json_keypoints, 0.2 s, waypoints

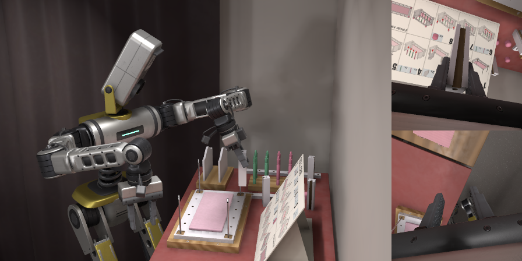R 550 -269 275, 0 0 -100, -34 -94 0, 46. L 486 207 293, 34 28 -90, -64 77 -1, 26. Base. Camera 1569 -951 951, -71 62 -32, 66 75 -3
{"right": {"points": [549.7, -269.5, 395.4, 561.2, -238.5, 275.5, 539.0, -300.4, 275.4]}, "left": {"points": [444.8, 173.6, 400.7, 470.9, 224.3, 292.6, 500.2, 189.1, 292.9]}, "base": [0.0, 0.0, 0.000]}

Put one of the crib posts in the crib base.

{"right": {"points": [549.7, -269.4, 395.4, 561.2, -238.5, 275.5, 539.0, -300.3, 275.4]}, "left": {"points": [447.0, 121.9, 403.4, 483.2, 161.5, 295.6, 495.5, 145.7, 295.8]}}
